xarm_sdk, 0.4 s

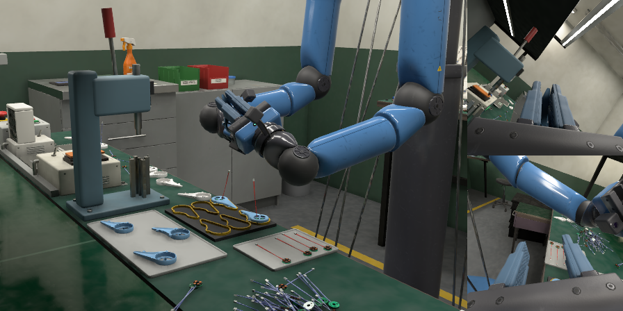R 319 63 156, -38 91 -17, 79 41 45, 52. L 440 101 269, 40 -80 44, -84 -14 52, 16. Base. Camera 740 1178 426, -28 -93 -24, -96 28 1
right.set_servo_cartesian([318.6, 62.7, 155.9, 110.1, -61.0, -175.1])
right.set_gripper_position(470)
left.set_servo_cartesian([439.6, 101.2, 268.9, 49.6, -47.1, 58.6])
left.set_gripper_position(142)
base.move(0.0, 0.0, 0.0)

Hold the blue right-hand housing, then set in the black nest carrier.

right.set_servo_cartesian([392.4, 61.7, 190.8, -32.4, -80.3, -49.7])
left.set_servo_cartesian([439.7, 101.2, 268.9, 49.6, -47.1, 58.5])
left.set_gripper_position(90)
base.move(0.1, 0.1, 0.0)
